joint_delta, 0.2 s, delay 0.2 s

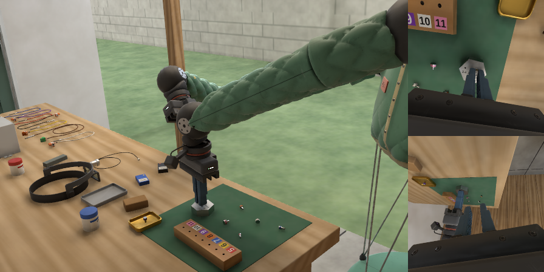R joints 70 8 -55 81 -81 84 -69, 784 242 125, -30 67 -68, -74 -61 -28, 18. L joints -49 132 33 102 -67 63 68, 775 401 32, 1 0 -100, 54 -84 0, 5. Torso joints 536. Camera 732 1359 568, 2 -93 -36, -100 0 -7

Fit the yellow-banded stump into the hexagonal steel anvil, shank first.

L498501500498503501498519
